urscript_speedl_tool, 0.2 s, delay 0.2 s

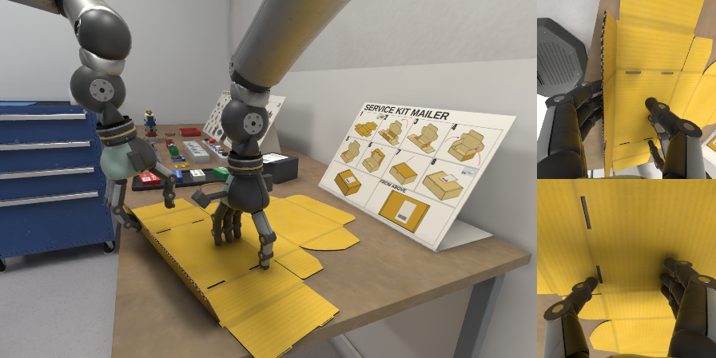R -34 290 481, 1 100 1, -65 0 76, 91, tips 0 -52 145, 23 60 147, 0 56 147, -23 60 147. L -223 239 527, 20 97 16, 74 -26 62, 57, tips 0 37 145, 23 -37 147, 0 -38 146, -23 -38 147. Base. Camera 310, 1 31 95, 100 -3 0

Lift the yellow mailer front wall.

speedl(in_tool([0.002, 0.000, -0.001, 0.00, 0.00, 0.00]), a=5) # right
rq_move(44) # right
set_thumb([0.000, 0.000, 0.000]) # right
set_index([0.000, 0.000, 0.000]) # right
set_middle([0.000, 0.000, 0.000]) # right
set_ring([0.000, 0.000, 0.000]) # right
speedl(in_tool([0.004, -0.082, 0.010, -0.39, 0.01, -0.02]), a=5) # left
rq_move(152) # left
set_thumb([0.000, 0.000, 0.000]) # left
set_index([0.000, 0.000, 0.000]) # left
set_middle([0.000, 0.000, 0.000]) # left
set_ring([0.000, 0.007, 0.001]) # left
set_base([0.000, 0.000, 0.00])
